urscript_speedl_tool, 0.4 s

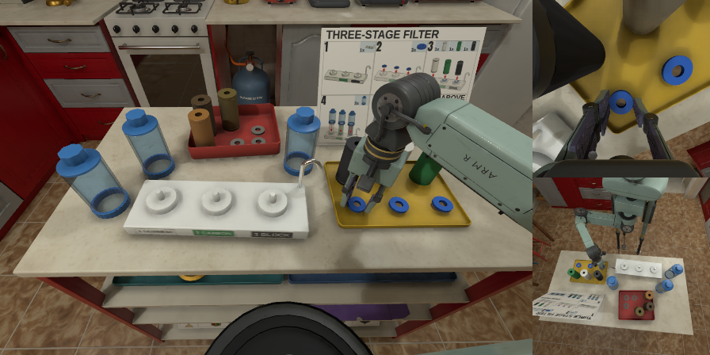R 206 441 328, 0 100 0, 84 0 -55, 38. Base. Head 13 48. Camera 473, 0 74 67, 100 0 0

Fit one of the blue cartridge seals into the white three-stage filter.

speedl(in_tool([-0.043, -0.001, -0.057, 0.00, 0.00, 0.00]), a=5)
rq_move(181)
set_base([0.000, 0.000, 0.000])
set_head([0.00, 0.00])
